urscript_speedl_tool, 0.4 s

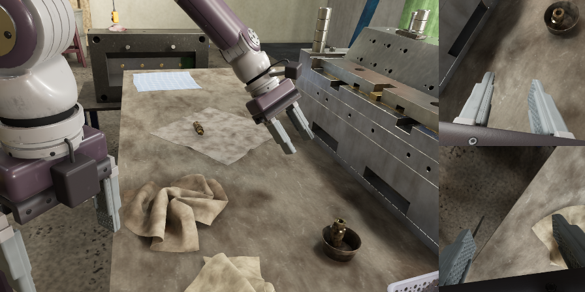R -148 261 259, 0 100 0, 53 0 85, 94. L 172 303 605, 57 77 -28, -76 35 -55, 42. Camera 1198, 2 47 88, 100 -4 0

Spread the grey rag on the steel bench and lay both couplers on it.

speedl(in_tool([0.000, 0.000, 0.000, 0.00, 0.00, 0.00]), a=5) # right
rq_move(0) # right
speedl(in_tool([0.151, 0.078, 0.112, -0.44, 0.48, -0.35]), a=5) # left
rq_move(140) # left
